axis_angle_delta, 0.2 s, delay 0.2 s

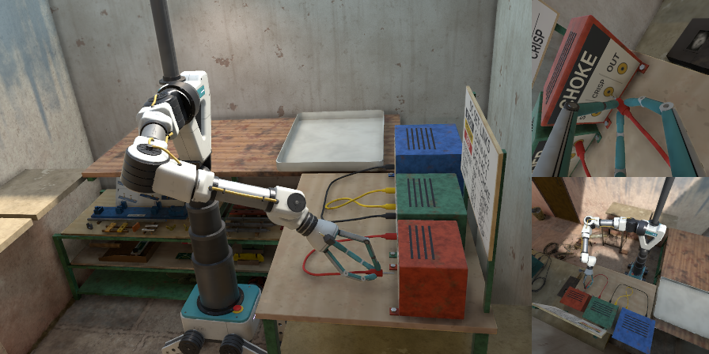R 656 -432 57, 77 4 -64, -64 -4 -77, 14, tips 0 -10 197, 13 7 198, -13 7 198. Base. Camera 723 -1508 867, -26 86 -43, 96 24 -11

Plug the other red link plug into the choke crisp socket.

position: 1.7 0.1 0.0; rotation: 0.13 -0.47 0.87 0.8; gripper: 1.7; thumb: 0.0 1.2 -0.4; index: -3.4 -1.2 -1.6; middle: 3.4 -1.1 -1.5
base: 0.0 0.0 0.0
